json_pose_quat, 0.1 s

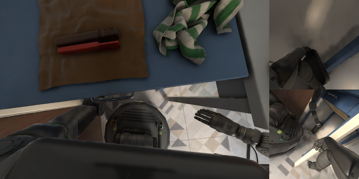R 200 -355 438, 8 19 -98, 38 90 21, 50, tips 15 14 124, 21 79 125, 4 79 125, -13 79 122, -27 82 110. L 612 408 312, 87 44 -21, 45 -89 -1, 96, tips 15 26 116, 21 -117 117, 5 -116 120, -12 -115 118, -29 -110 98. Base. Head 5 55. Camera 303 5 969, 7 5 -100, 7 -100 -5
{"right": {"position": [0.200, -0.355, 0.438], "rotation": [0.021, 0.199, 0.974, 0.103], "gripper": 0.050, "thumb": [0.015, 0.014, 0.124], "index": [0.021, 0.079, 0.125], "middle": [0.004, 0.079, 0.125], "ring": [-0.013, 0.079, 0.122], "little": [-0.027, 0.082, 0.110]}, "left": {"position": [0.612, 0.408, 0.312], "rotation": [0.150, -0.758, -0.175, -0.610], "gripper": 0.096, "thumb": [0.015, 0.026, 0.116], "index": [0.021, -0.117, 0.117], "middle": [0.005, -0.116, 0.120], "ring": [-0.012, -0.115, 0.118], "little": [-0.029, -0.110, 0.098]}, "base": [0.000, 0.000, 0.000], "head": [0.087, 0.958]}

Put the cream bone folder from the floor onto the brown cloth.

{"right": {"ring": [-0.013, 0.080, 0.122]}, "left": {"position": [0.612, 0.408, 0.309], "thumb": [0.011, 0.008, 0.122], "index": [0.021, -0.095, 0.124], "middle": [0.005, -0.102, 0.122], "ring": [-0.012, -0.103, 0.121], "little": [-0.029, -0.111, 0.098]}}
